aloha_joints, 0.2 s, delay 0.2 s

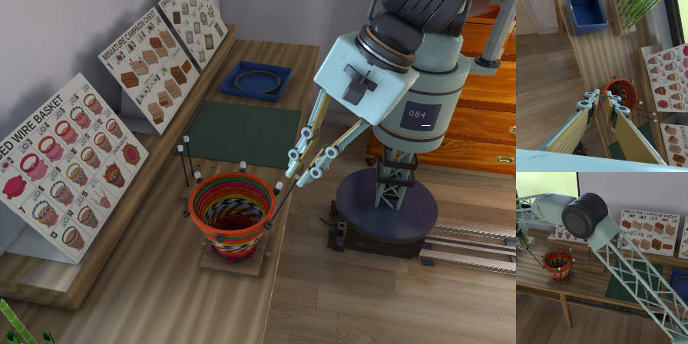R joints 15 43 67 -24 62 18, 957 -373 387, 7 -40 -92, -41 -85 33, 13. Torso joints 162. Base. Camera 1506 -341 859, -74 -15 -66, -20 98 0
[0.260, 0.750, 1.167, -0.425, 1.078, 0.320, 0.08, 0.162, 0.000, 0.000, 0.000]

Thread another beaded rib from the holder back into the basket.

[0.263, 0.752, 1.185, -0.429, 1.058, 0.326, 0.00, 0.162, 0.000, 0.000, 0.000]
